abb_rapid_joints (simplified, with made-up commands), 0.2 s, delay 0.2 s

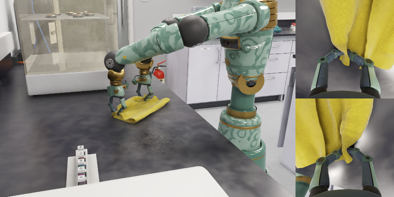R joints 81 -4 -101 64 82 -75 103, 406 97 7, 0 1 -100, 84 -54 0, 0, tips 0 -5 93, 0 6 94. L joints 87 35 -110 59 98 -67 -9, 494 234 7, 0 0 -100, -84 54 0, 0, tips 0 5 93, 0 -4 93. Torso joints 399. Camera 397 1079 355, 0 -94 -33, -100 0 0
T_ROB_R: MoveAbsJ [80.6,-4.0,-101.3,63.7,82.4,-74.5,102.7], v10, fine, tool0;
T_ROB_R: g_MoveTo 0.0;
T_ROB_R: Set_thumb [0.0,-4.5,92.9];
T_ROB_R: Set_index [0.0,6.2,93.7];
T_ROB_L: MoveAbsJ [87.0,34.6,-110.3,58.8,97.8,-66.6,-8.9], v10, fine, tool0;
T_ROB_L: g_MoveTo 0.0;
T_ROB_L: Set_thumb [0.0,5.2,93.0];
T_ROB_L: Set_index [0.0,-4.0,92.6];
Set_torso [398.9];

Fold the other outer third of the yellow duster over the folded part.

T_ROB_R: MoveAbsJ [81.4,-3.5,-100.9,65.7,82.4,-75.4,104.1], v40, fine, tool0;
T_ROB_R: Set_thumb [0.0,15.3,79.0];
T_ROB_R: Set_index [0.0,-22.8,68.8];
T_ROB_L: MoveAbsJ [88.0,36.1,-110.3,61.7,97.2,-67.0,-7.6], v60, fine, tool0;
T_ROB_L: Set_thumb [0.0,-15.0,79.3];
T_ROB_L: Set_index [0.0,22.7,70.7];
